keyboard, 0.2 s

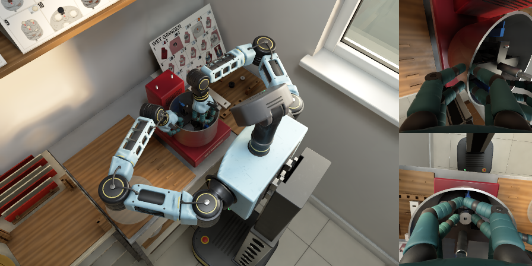R 35 1089 733, 15 98 -11, -62 0 -78, 0, tips 19 -8 127, 19 3 126, -19 17 131, -19 -18 131. L -88 1099 705, 32 89 33, 62 -46 63, 0, tips 19 8 131, 19 -6 130, -19 -7 130, -19 7 130. Base. Camera 1311, 1 85 52, 100 -1 0

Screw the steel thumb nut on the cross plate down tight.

R> a6 s4 e23 thumb 0 -3 2 index 0 5 3 middle 0 4 3 ring 0 -4 3
